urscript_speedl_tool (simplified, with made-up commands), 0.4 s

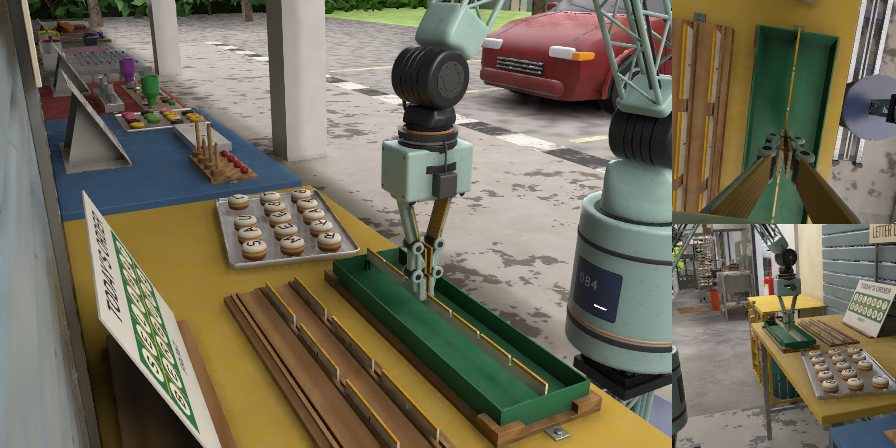R 138 473 940, 1 100 0, 91 -1 42, 1. Camera 532, 0 36 93, 100 1 0

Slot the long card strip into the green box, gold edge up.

speedl(in_tool([0.002, 0.000, 0.047, 0.01, 0.00, 0.00]), a=5)
rq_move(255)
